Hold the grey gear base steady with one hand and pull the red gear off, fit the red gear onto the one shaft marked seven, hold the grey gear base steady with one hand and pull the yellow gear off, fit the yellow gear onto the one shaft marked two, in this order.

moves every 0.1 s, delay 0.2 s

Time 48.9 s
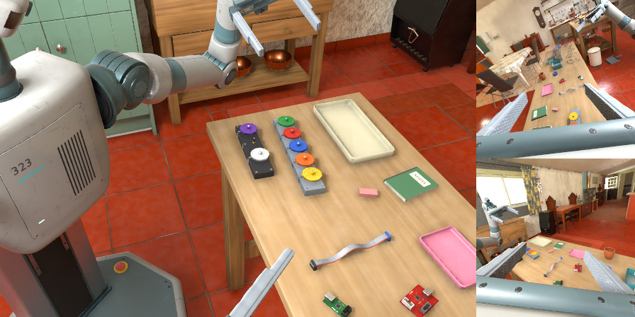C542 R526608307551520583579527445128e435656265 L527607459543534416410525464128e483665532

Re492491503 Le489499490
Re492491504 Le488498489
Re492490504 Le487498489
Re492490504 Le487498488
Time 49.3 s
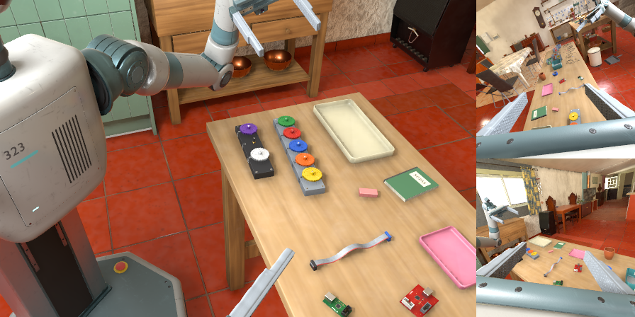C542 R526608307551520583579527445128e431653266 L527607459543534416410525464128e478665528

Re493489504 Le487498488
Re493489505 Le487497488
Re493489505 Le486496487
Re492488505 Le486496486
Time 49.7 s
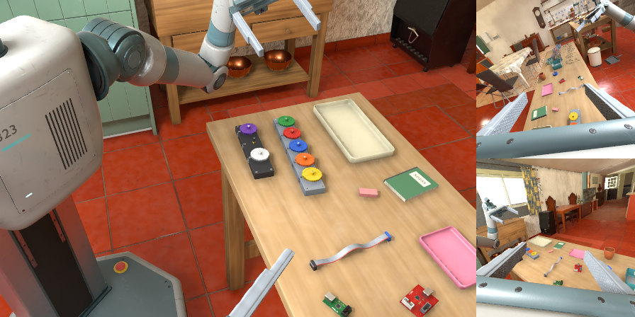C542 R526608307551520583579527445128e429651267 L527607459543534416410525464128e475665525

Re492487505 Le485495486
Re492487505 Le485495486
Re493487505 Le485494486
Re493487506 Le485494486
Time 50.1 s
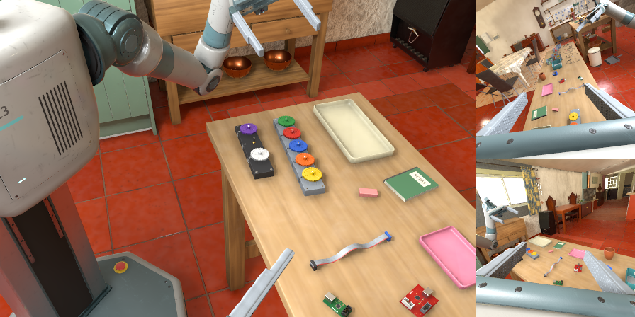C542 R526608307551520583579527445128e427647269 L527607459543534416410525464128e470664521

Re494486506 Le485493485
Re493486506 L499498500e485492485
Re493485506 Le484491484
R499499499e494487505 Le486492486
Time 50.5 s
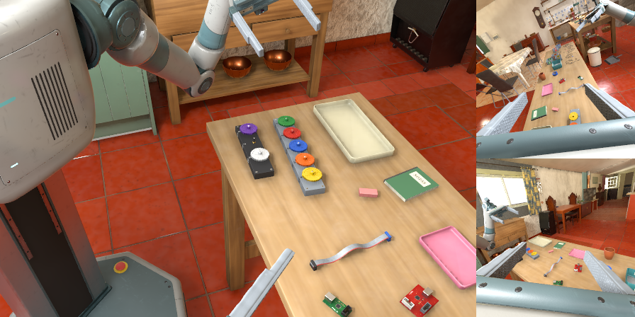C542 R526608307551520583579527445128e424643270 L527607459543534416410525464128e465662516

Re496488505 Le488493488
Re497490504 Le491494491
Re497492503 L498498500e493494492
R498498500 Le494495494
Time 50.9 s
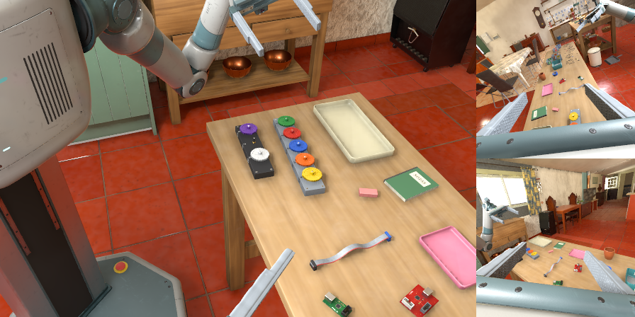C542 R526608307551520583579527445128e422639272 L527607459543534416410525464128e460660512

hold
Re499496501 Le497497497
hold
hold
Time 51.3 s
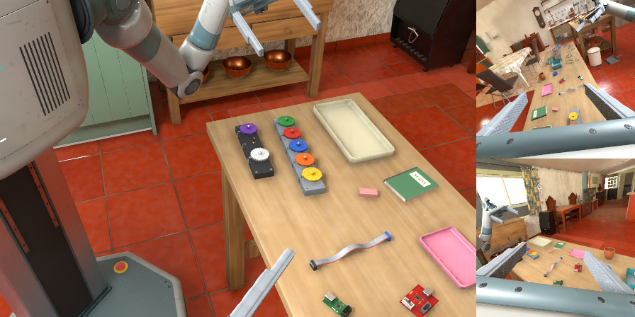C542 R526608307551520583579527445128e421637273 L527607459543534416410525464128e458658509

hold
hold
R499501507499500500460 L499501500501500501460e497496505
R499505517498500501460 L499504500502499502460e492493511
R500512533497500501460 L500509501504499504460e489489517
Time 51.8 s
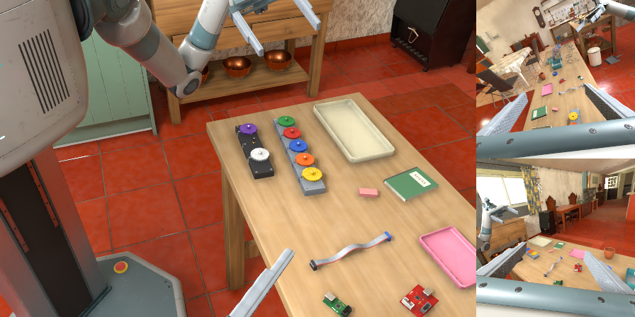C542 R526608307551520583579527445128e420636273 L527607459543534416410525464128e457658509

R500517547496499502460 L500514502506498507460e488486520
R501522558495499502460 L502520503508498509460e491484521
R501524565494499503460 L502526504511497512479e495483520
R501526568494499503461 L503531505513496514500e498482521
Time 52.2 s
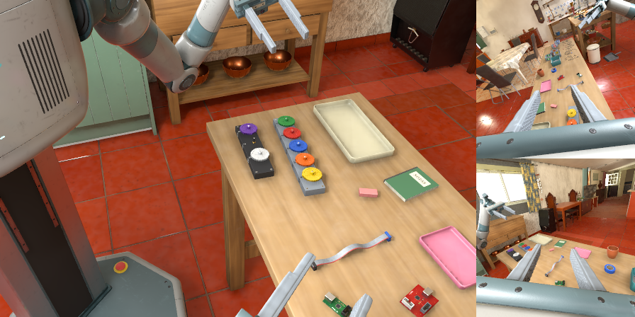C542 R526612316551524583579527444050e420639276 L527610459542539418409522464053e454655513

R500526569494499503500 L503534505515495515500e500479522
R500527569494499503500 L503536506516494516500e498472528
R500526569494499503500 L503537507516494516500e497465533
R500526570494499503500 L503538507517493516500e501464532
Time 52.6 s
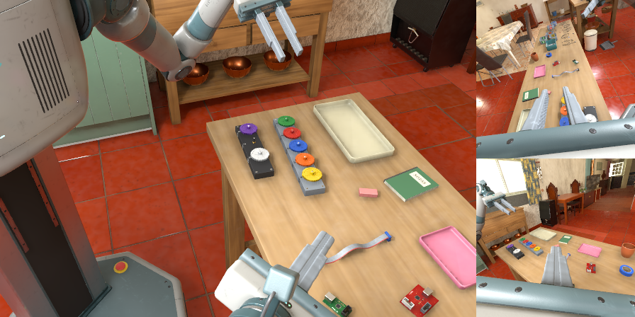C542 R527620337549531582578526443000e422645283 L529619461538555426408514463032e453649520

R500526570494499503500 L503538507517493516500
R500526570494499503500 L503537507517493516500
R500526569494500503500 L503537507517492515500
R500526569494500503500e517509539 L503536508517492515500
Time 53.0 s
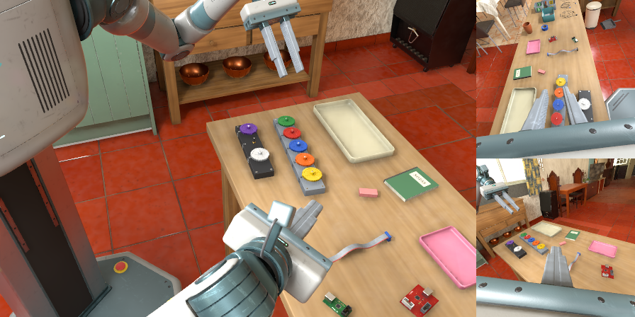C542 R528629360547538580578525443000e426649292 L530632463531574440409505458032e453639530

R500526569493499503500e518508542 L503536508518492514500
R500526569493499503500 L503535509518491514500
R501526569493499503500 L503535509519491513500e529460514
R501526569494499503500 L502534509519491513500e532451516
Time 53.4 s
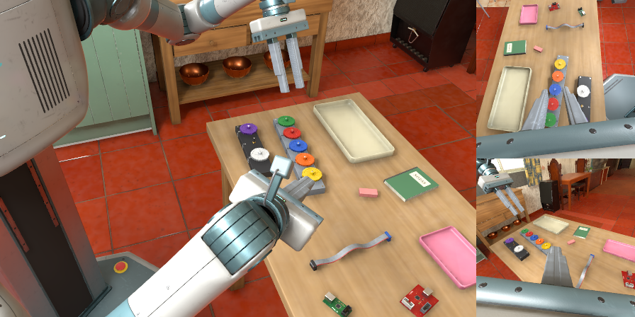C542 R529638382545545577577524441000e431652304 L532644465522588458413498451032e459630534

R500526569494499503500 L502534508518491512500e536449512
R500526569494499503500 L501532508517492510500
R500526569493499503500 L501530507515492509500
R500526569493500503500 L501527506513494507500
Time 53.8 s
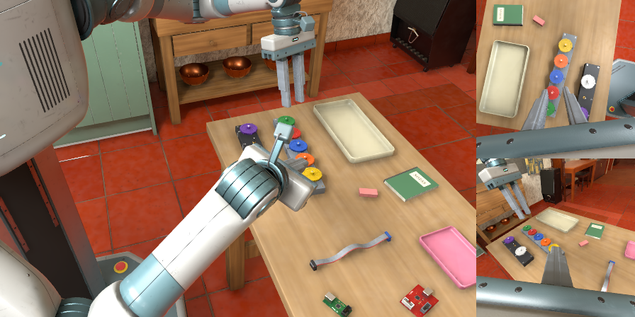C542 R530647404542552574577522441000e437654318 L533656468511597479419497442032e469616539

R500525569494500503500e519490545 L501524505511495506500
R500525566494499503500e524481532 L500521504508496504500
R500525561495499503500e529473520 L500517503505497503500
R501526549495499502500e528472513 L499513502
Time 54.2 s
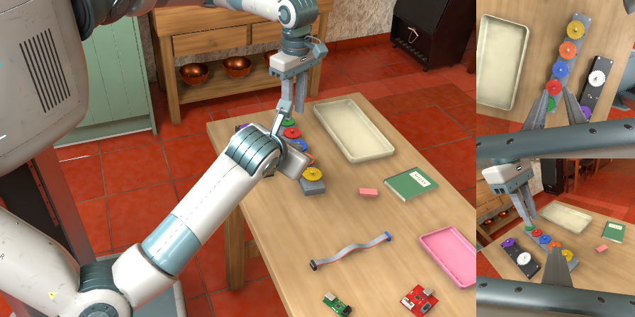C542 R531656427539559571577521440000e443653333 L534666470503600495423499436032e479605539

R502525536e522477509 L499509500
R502520522e515483505 L499506500
R502515511e510488501 L499504499
R501508505e506493499
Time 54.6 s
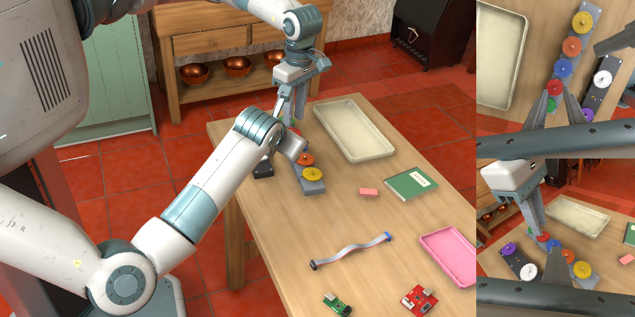C542 R532664444537564568577520440000e451645339 L534671471500600500425500434032e483602538

hold
hold
hold
L498499500
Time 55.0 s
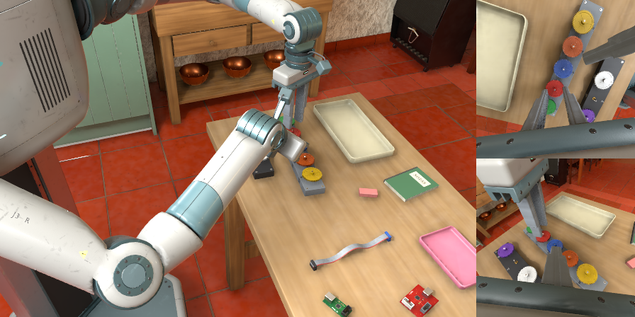C542 R532669447537564567577520439000e453642338 L535672470500600500425500434032e483603538

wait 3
R498498499 L498498500
R498497499 L497497500
hold
R498498499
hold
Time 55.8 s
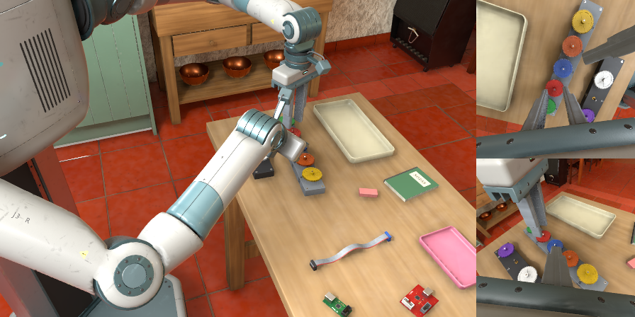C542 R532668447537564568577520440000e453642338 L534672471500600500425500434032e482603538

hold
R499503502 L499500500
R500507504500501500500 L500502500
R502513508e503496507 L500505500
R503518511e507491506 L500507501
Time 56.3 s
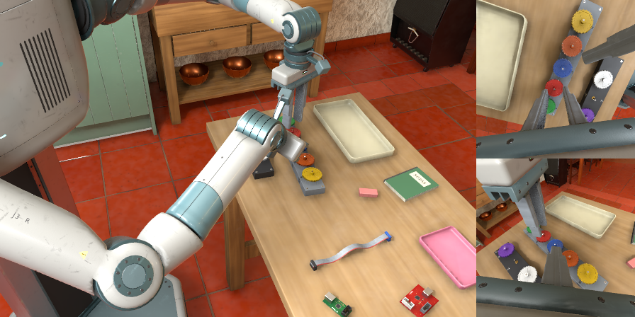C542 R532669448537564567577520439000e453642338 L534672471500600500425500434032e482603538

R504520511e510487504 L500509501500501499500
R504521509e511487503 L500511501
R503519505e507492503 L500511500
R501516503e503497504 L500510500
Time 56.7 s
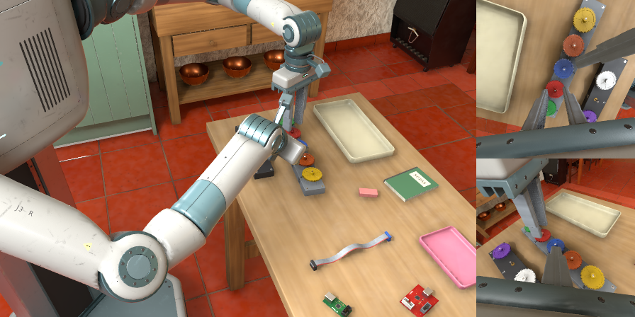C542 R534675451537564567577520439000e455640340 L535675471500600500425500434032e482603538

R499514501e502498503 L499508500
R499513500e502497502 L498507500
R498512499e504495500 L499505500
R498514499499500501500e504495500 L499504500
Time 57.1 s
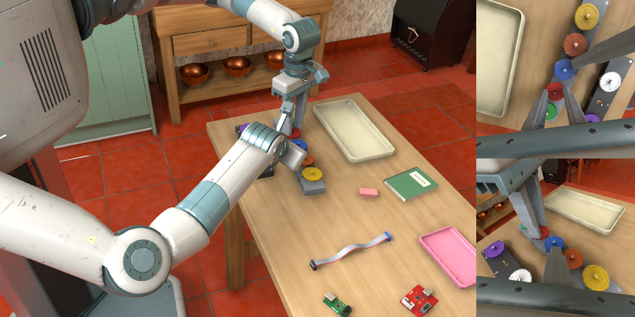C542 R535679452537564567577520439000e456639340 L535678471500600500425500434032e482605537

Re504496501
hold
hold
L500499500500500500468
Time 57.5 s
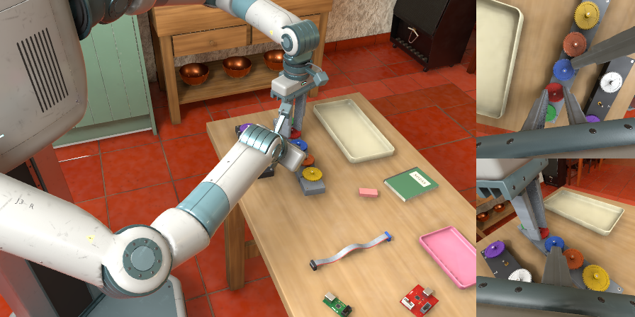C542 R535679452538562568577519439000e457637339 L534680471501600500425500434032e482605537

hold
hold
hold
hold
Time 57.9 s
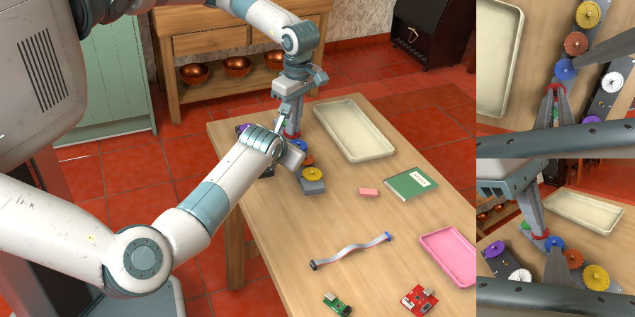C542 R535679452538562568577519439000e458636338 L535680471501600500425501434009e482605537

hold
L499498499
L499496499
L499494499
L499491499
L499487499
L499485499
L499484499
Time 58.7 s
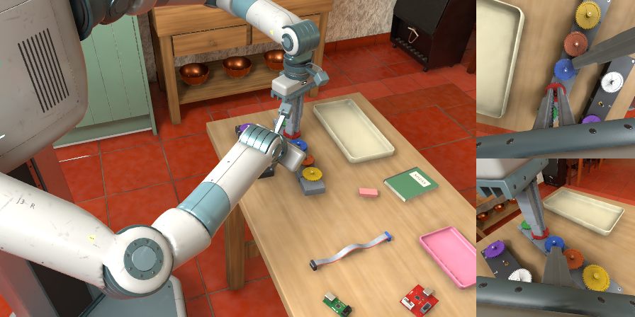C542 R535679452538562568577519439000e458637338 L535679471501600500425501434009e482605537

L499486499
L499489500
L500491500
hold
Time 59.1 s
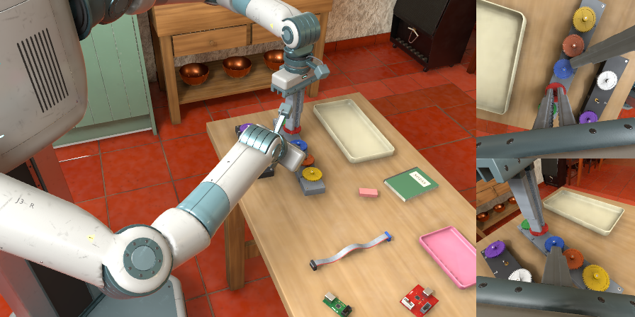C542 R535679452538562568577519439000e458636338 L534675471501600500425500434009e482604538

hold
hold
hold
hold
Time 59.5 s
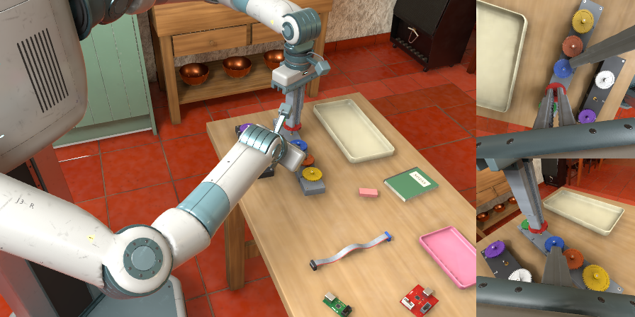C542 R535679452538562568577519439000e458636338 L535673471501600500425500434009e482603538

hold
L500500501
L501500501
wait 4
R498512499 L494499499500494500500
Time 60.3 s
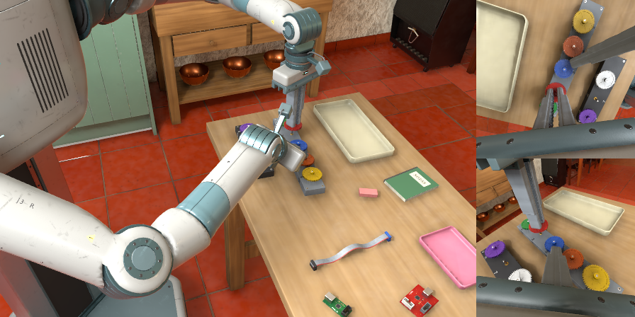C542 R535679452538562568577519439000e458636338 L535673471501600500425500434009e483603538

R498509499 L487499497500485500500
R498504499 L475498493500471500500
R498498499 L465498489501458500500
R497490497 L455498485501447500500
R496481494499501501500 L450498484501441500500e479532496
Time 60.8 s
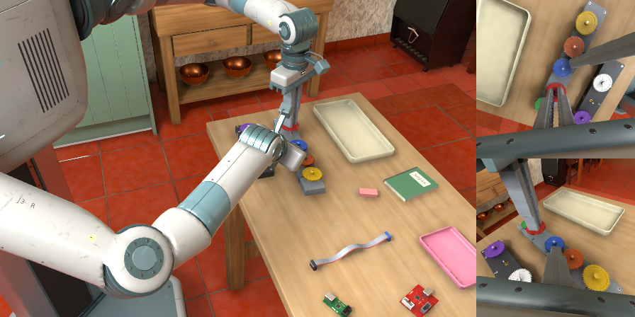C542 R535679452538563568577519439000e458636338 L532672470501600500435500424009e480606538

R493472490502503499500 L451499484500442500500e484516500
R490470487504506498500 L456501486500448500500e492496505
R490474487507510496500 L467504490500462501500e497490506
R491481490510513494500 L479506494500476501500
